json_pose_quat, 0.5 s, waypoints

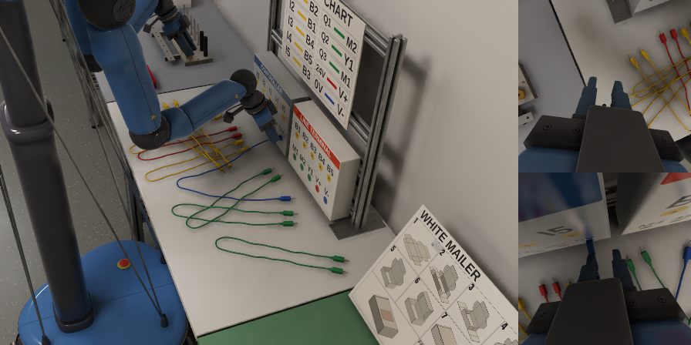R 542 -65 101, 44 -1 -90, -4 -100 0, 26. L 425 368 176, 43 -26 -87, -52 -85 0, 26. Base. Camera -98 -1372 1182, 32 69 -65, 92 -38 5
{"right": {"position": [0.542, -0.065, 0.101], "rotation": [0.002, 0.973, -0.020, 0.228], "gripper": 0.026}, "left": {"position": [0.425, 0.368, 0.176], "rotation": [0.071, 0.930, -0.260, 0.249], "gripper": 0.026}, "base": [0.000, 0.000, 0.000]}

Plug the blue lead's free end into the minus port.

{"right": {"position": [0.510, -0.219, 0.088], "rotation": [0.031, 0.966, -0.140, 0.213]}}
